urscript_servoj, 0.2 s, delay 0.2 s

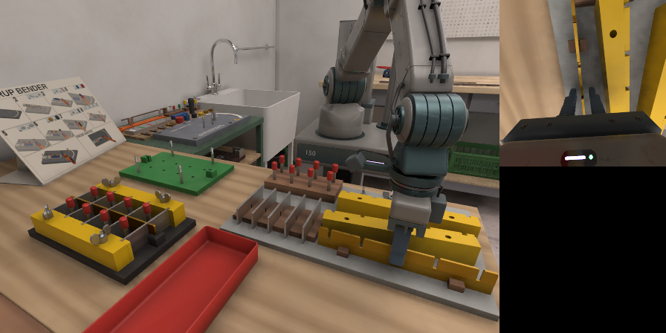R joints -26 45 -8 88 7 48 107, 597 205 44, -1 -1 -100, -100 2 0, 24. Torso joints 504. Base. Camera 1043 167 371, -81 -43 -40, -46 89 -3
servoj([-0.4544, 0.7845, -0.1331, 1.5399, 0.1231, 0.8318, 1.8639])
rq_move(200)
set_torso([0.504])
set_base([0.000, 0.000, 0.0000])

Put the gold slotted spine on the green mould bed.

servoj([-0.4543, 0.7857, -0.1329, 1.5414, 0.1240, 0.8273, 1.8634])
rq_move(255)
